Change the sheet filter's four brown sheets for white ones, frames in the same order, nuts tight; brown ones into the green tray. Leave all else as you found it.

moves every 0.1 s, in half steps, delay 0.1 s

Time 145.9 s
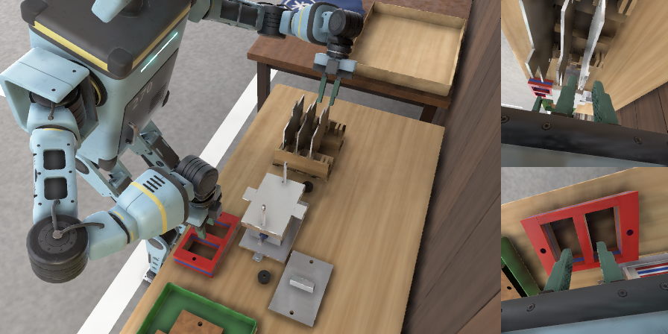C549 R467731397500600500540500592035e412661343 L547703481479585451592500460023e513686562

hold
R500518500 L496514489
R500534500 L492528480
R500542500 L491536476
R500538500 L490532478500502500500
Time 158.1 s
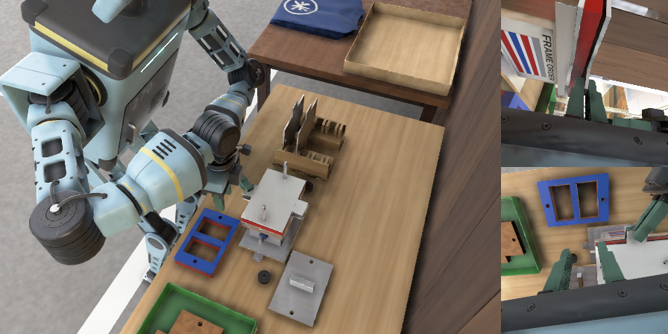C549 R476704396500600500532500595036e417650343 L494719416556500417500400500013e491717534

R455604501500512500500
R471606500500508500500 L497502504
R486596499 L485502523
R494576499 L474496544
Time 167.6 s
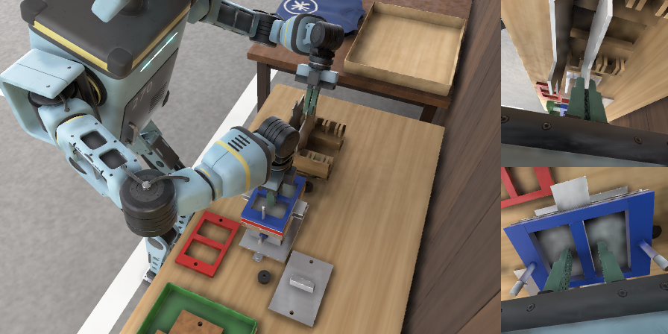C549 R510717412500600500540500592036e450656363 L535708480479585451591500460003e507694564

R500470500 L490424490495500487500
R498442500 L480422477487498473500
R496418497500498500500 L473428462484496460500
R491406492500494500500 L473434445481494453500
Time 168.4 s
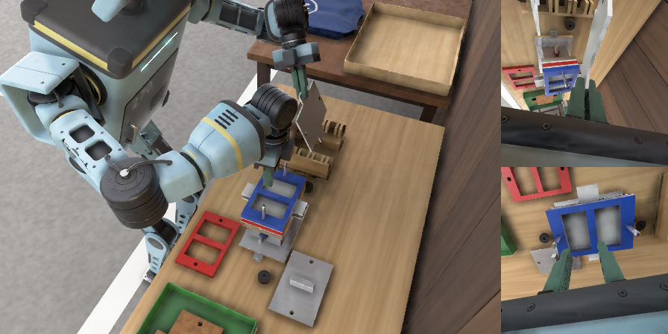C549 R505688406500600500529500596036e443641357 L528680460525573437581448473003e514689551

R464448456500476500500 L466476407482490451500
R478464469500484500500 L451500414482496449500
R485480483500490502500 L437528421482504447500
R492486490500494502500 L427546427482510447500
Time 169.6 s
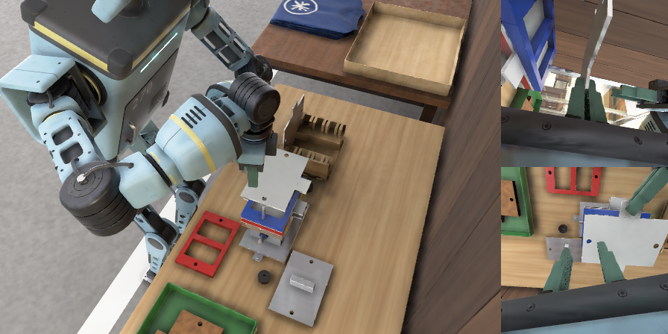C549 R498676396500600500511500599036e435637353 L494699416556502417501400499003e495713530

L500506498
L500506500
L500502500
hold
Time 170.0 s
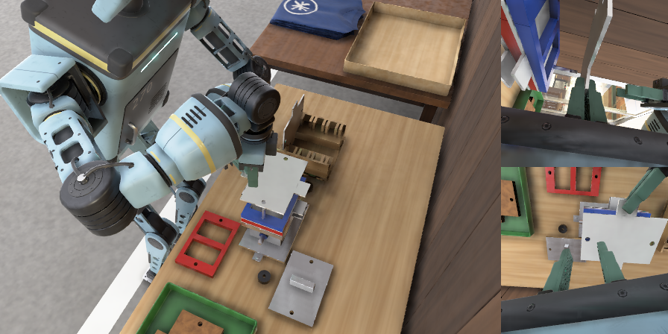C549 R498676396500600500511500599036e435637353 L494701416556501417501400499003e494713531

hold
L502502500
L500504500
L500508500
L500508500
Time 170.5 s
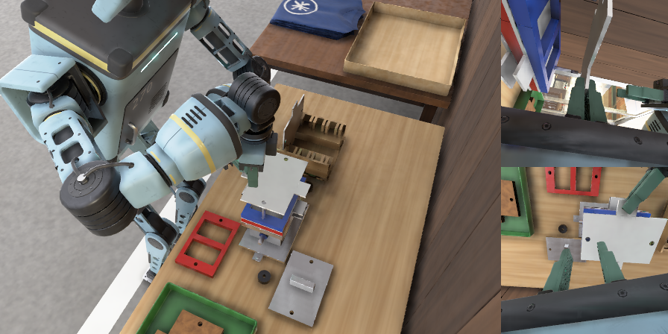C549 R498676396500600500511500599036e435637353 L494701416556501417501400500003e494714531

L500510500
L500510500
L500510500e502498500
L500510500
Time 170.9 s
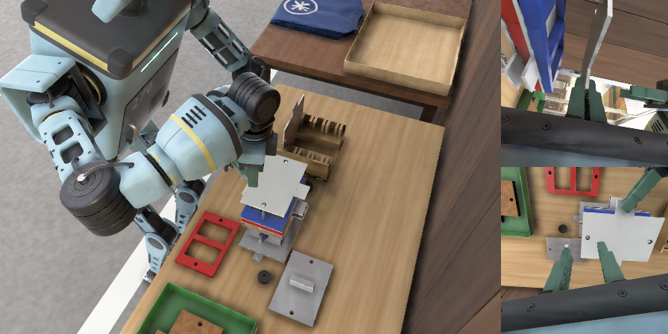C549 R498676396500600500511500599036e435637353 L494703416556501417501400499003e494714531

L500508498
L500510500
L500510500
L500510500
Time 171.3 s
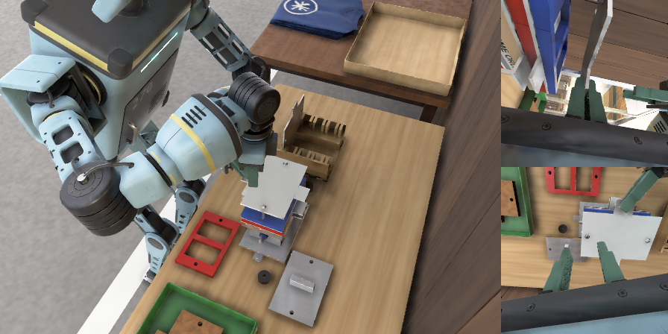C549 R498676396500600500511500599036e435637353 L494706416556501417501400499003e493714532

L500508500
L500508500
L500508500
hold
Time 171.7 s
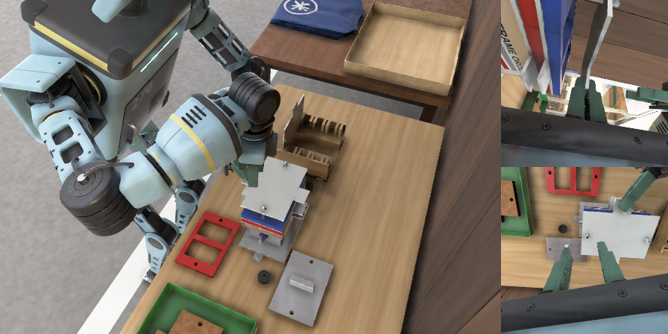C549 R498676396500600500511500599036e435637353 L494707416556501417501400500003e493715532

hold
hold
R479530502500506500500 L500522500
R456560503500512500500 L500542500
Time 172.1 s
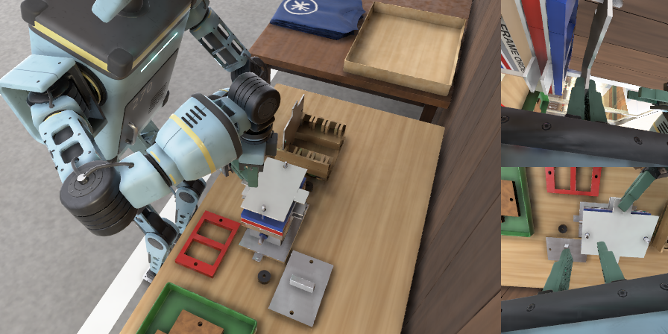C549 R496678396500600500513500599036e434638352 L494709416556501417501400499003e492715532

R440582502500516500500 L498536500
R434590502500518498500e445534470 L500514498500500500510
R430598502500520500500 L500506500500500500508
R430598504500520500500
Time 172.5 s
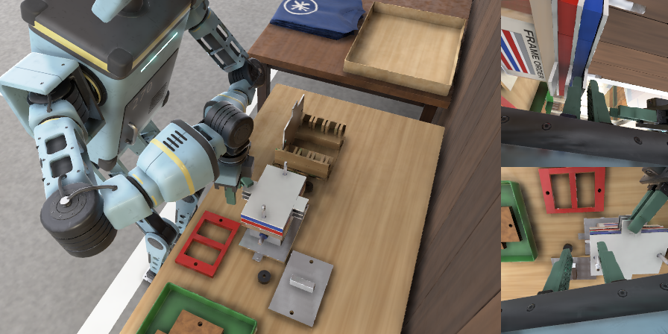C549 R482698396500600500526500597036e423647346 L494714416556501417500400500011e490717533

R432600504500518500500 L500502500
R438600501500516500500 L497502504
R451606502500514500500 L484500525e500502518
R465610501500510500500 L476494548e500504537
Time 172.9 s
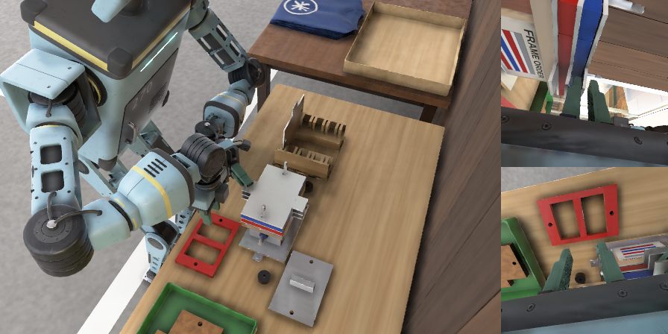C549 R468724397500600500539500592036e414657343 L491714419556501417501400499011e490717535

R481598502 L498462559502498511500e514492542
R494578501 L529434557508494522500e533474536
R500544500500500500500 L553426548513490535500e546460516
R500516498 L564436538516488548500e549454498
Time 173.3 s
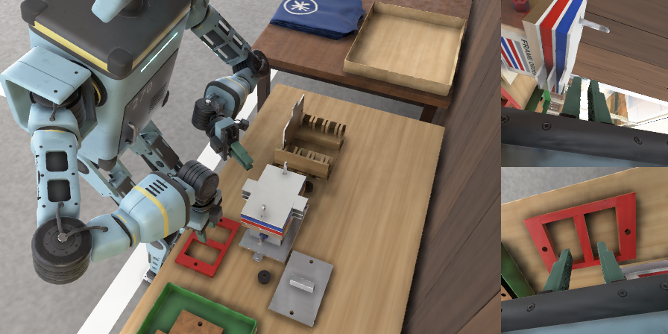C549 R467737397500600500540500592036e413664344 L499701431559518421521403493011e496712542

R500502498 L566440534517486555500e536466485
L566442536519486557503e516484473
L560454545520490559500e515484479
L555466561520494559500e529468498
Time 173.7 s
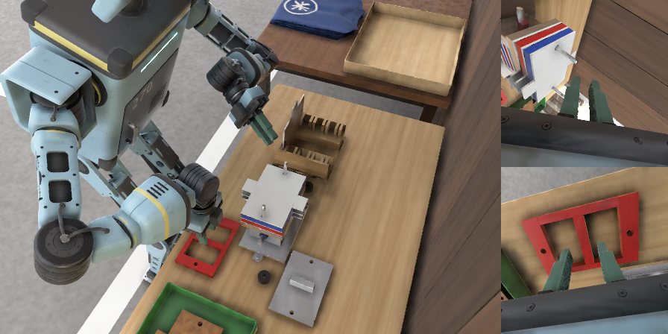C549 R467737397500600500540500592036e413664344 L513690440550553431561422484014e502707538

L551480578520500559500e533464525
L542500601520506559500e523470558
L535512616521510557506e510476578
L530518621519512555500e505472591
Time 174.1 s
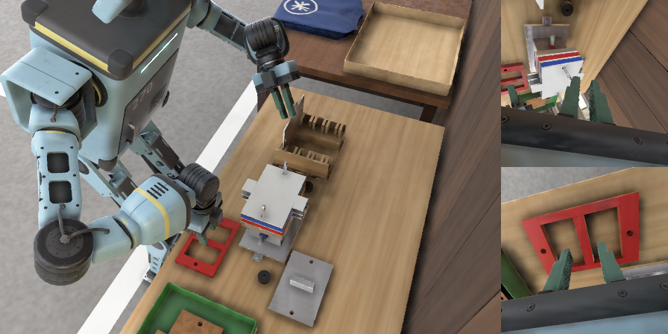C549 R467737397500600500540500592036e413664344 L521689460522576439584453473020e507700549

L525522622519512555503e503460601
R500500500 L525524622519512555500e502446605
L523530603514510548500e492458584
L515554566510506531500e481492551
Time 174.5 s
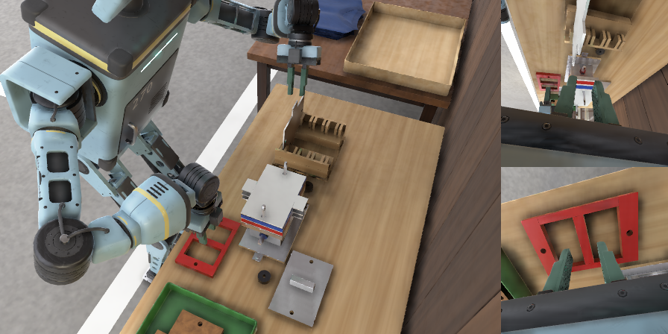C549 R467737397500600500540500592036e413664344 L527695485486585449592493462023e507691570

L506558530505504515500
L500534508
L500508502
hold
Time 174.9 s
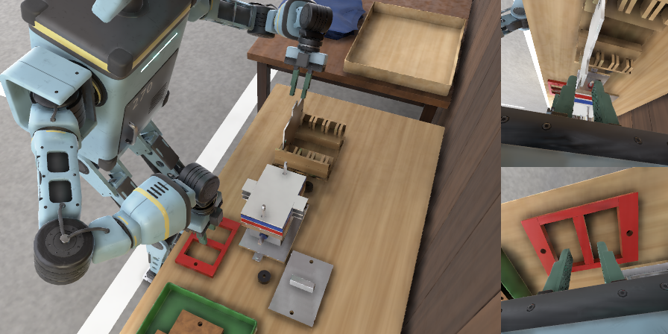C549 R467737397500600500540500592036e413664344 L527702489479585451592500460023e504693574

hold
R500518500 L496514489
R500536500 L492530480
R500544498 L490536478
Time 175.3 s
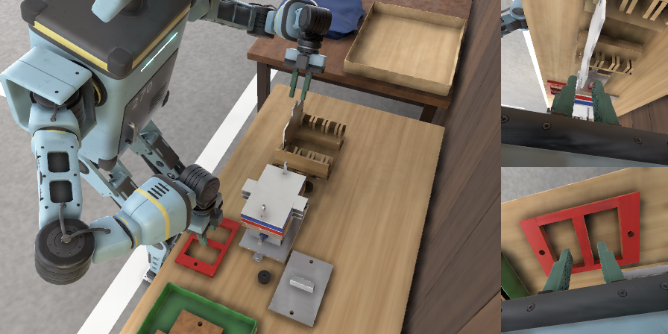C549 R466741397500600500540500592036e413666344 L527706487479585451592500460023e503694573

R502538498 L492530480
R500526500 L495522487
R500514500 L497512493
R500506500 L498504498
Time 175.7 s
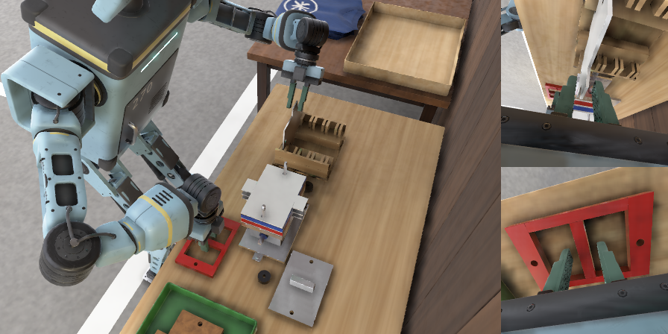C549 R467747397500600500540500592036e414669345 L525710484479585451592500460023e502697571

hold
hold
R500500500500500500464 L500500500500500500477
hold
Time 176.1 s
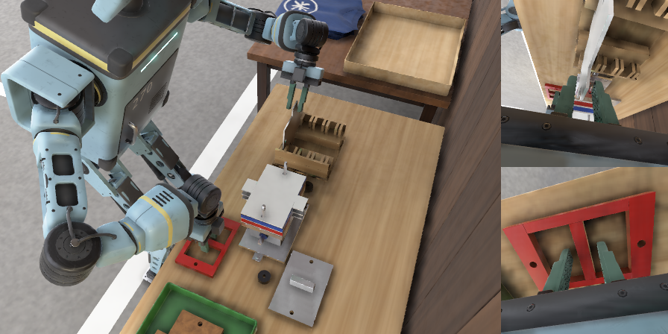C549 R467748397500600500540500592024e414669345 L525711484479585451592500460006e502697571

hold
hold
hold
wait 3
R500468500e501480496
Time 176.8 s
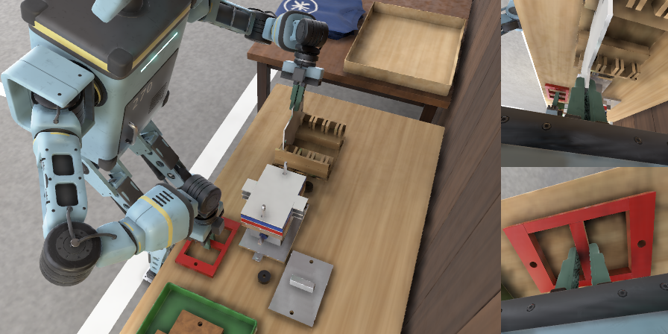C549 R467748397500600500540500592015e414669345 L525711484479585451592500460003e502697571

R500436500
R502418500
R502414502
R500412500
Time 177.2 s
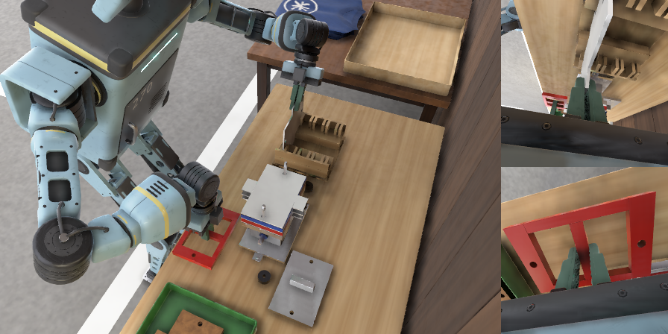C549 R467731397500600500540500592015e413662343 L525711484479585451592500460003e502697571

R500414500
R502414500
R506414501e501458496
R515414505e514458501
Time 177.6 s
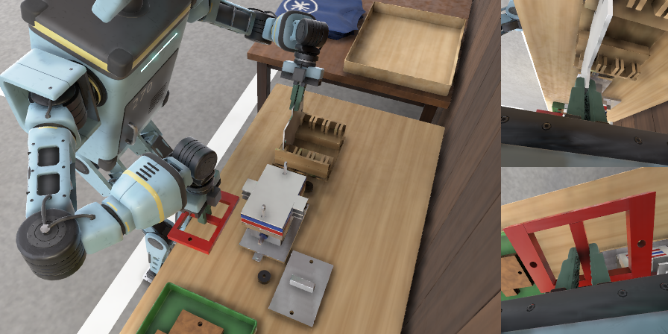C549 R467712397500600500540500592015e412654342 L525711484479585451592500460003e502697571

R532416511e537462510
R561432521e563470519
R586452530e584478530
R603474536e594488540
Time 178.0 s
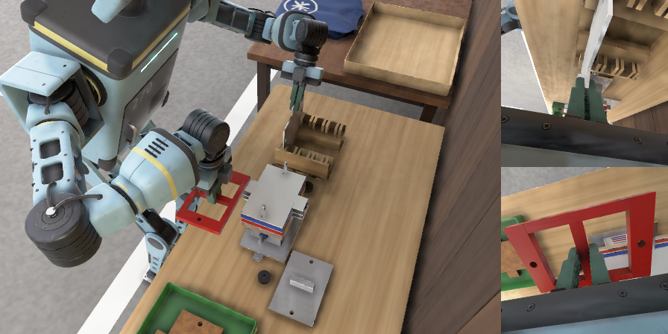C549 R479697401500600500540500592015e425647346 L525710484479585451592500460003e502697571

R611492538e598492551
R613498538
R607502537
R576508526
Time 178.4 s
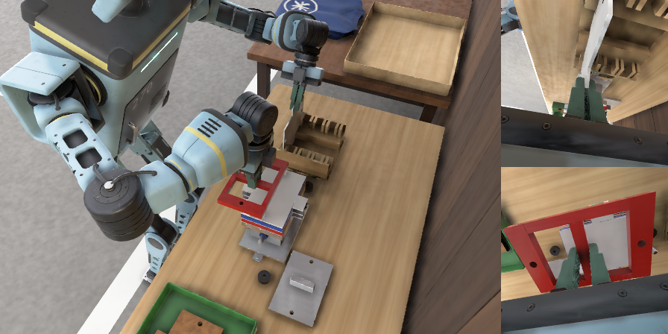C549 R503696410499600500540501592015e445646359 L525711484479585451592500460003e502697571

R544512513
R522512505
R512508502
R506504501
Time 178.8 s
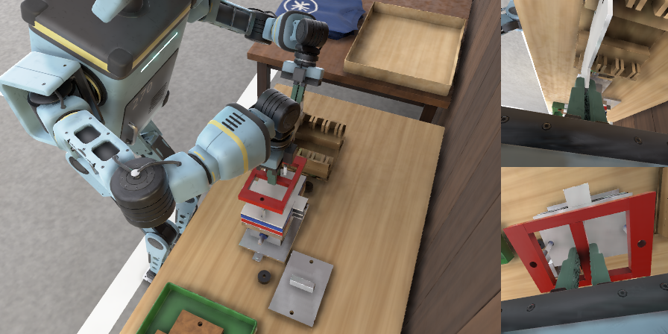C549 R510699412500600500540500592015e450647363 L525711484479585451592500460003e502697571

R504502503
hold
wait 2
R500500498
R500504498
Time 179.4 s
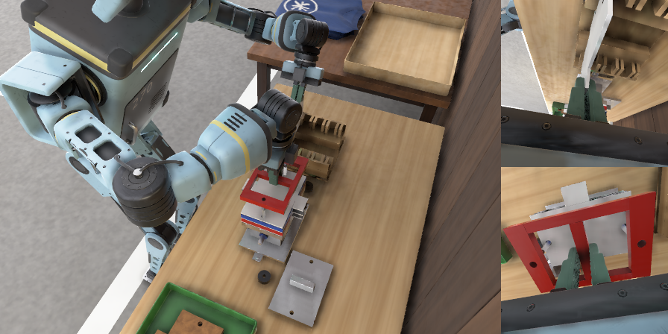C549 R510699412500600500540500592015e450647363 L525711484479585451592500460003e502697571

R498506500
R498508500
R500508500
R500510500
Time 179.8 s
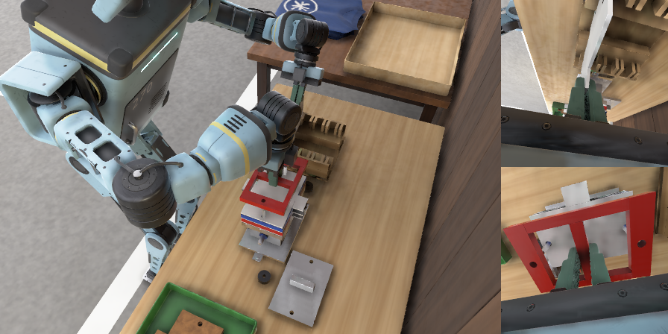C549 R510700412500600500540500592015e450648363 L525711484479585451592500460003e502697571

R500510500
R500510500
R500510500
R500510500
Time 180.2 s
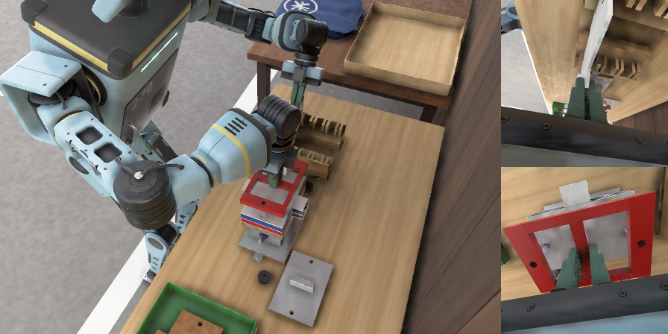C549 R510703412500600500540500592015e450649363 L525711484479585451592500460003e502697571

R500508500
R500508500
R500510500
R500510500
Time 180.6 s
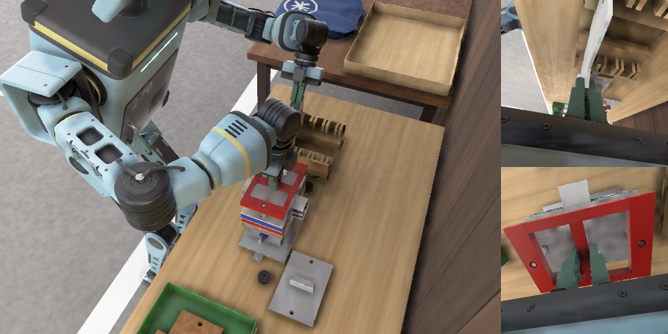C549 R510705412500600500540500592015e450650363 L525711484479585451592500460003e502697571

R500506500
hold
R500500500
hold
R500500500
R500512500
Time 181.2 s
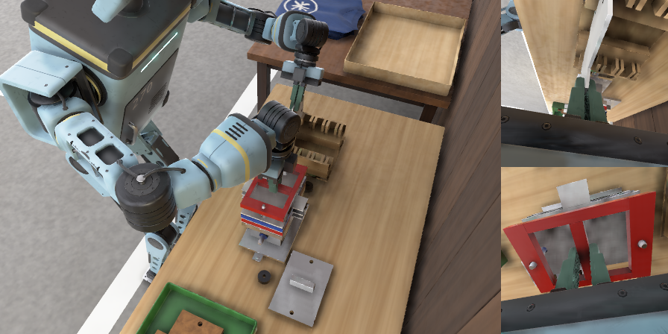C549 R510706412500600500540500592015e450651363 L525711484479585451592500460003e502697571

R500530500
R500534500
R500520500
R500508500500500500521 L500482500
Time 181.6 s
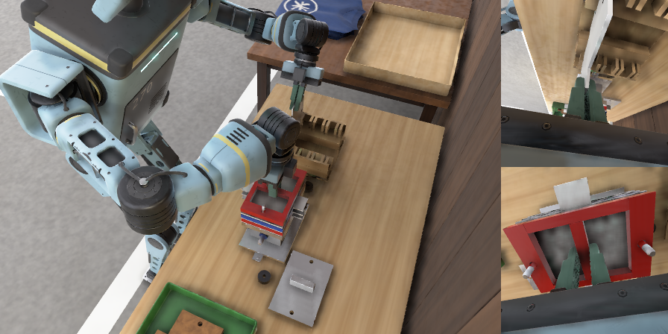C549 R510712412500600500540500592015e450654363 L525711484479585451592500460003e502697571

L500452500
L495428495498500491500
L483422484490500478500
R500482500 L476426466485498464500
